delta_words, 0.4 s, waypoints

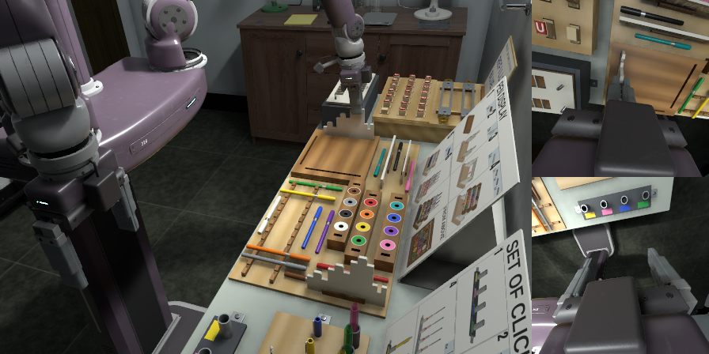R -234 364 402, 0 100 0, -35 0 -94, 94. L 213 540 1103, 14 99 -5, -37 1 -93, 5. Base. Camera 1459, -4 56 83, 100 8 0

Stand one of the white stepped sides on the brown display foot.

R right 0 tipaway 0 L right 2 down 5 near 1 tipleft 2 close 5 B500500500
